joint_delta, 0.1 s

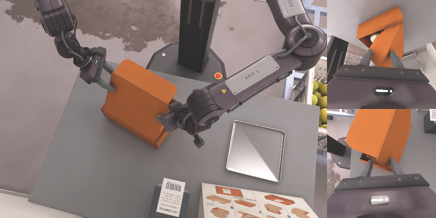R joints 104 49 -118 101 -44 27 40, 489 -109 179, -5 55 -83, 95 29 14, 53. L joints 92 39 -102 80 -66 34 10, 521 120 178, -20 -51 -84, 83 -54 14, 54. Torso joints 771. Base. Camera 833 269 1119, -32 -17 -93, -42 91 -2

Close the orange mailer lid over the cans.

R501520500532496485504499 L495529507540502487509499 B500500500
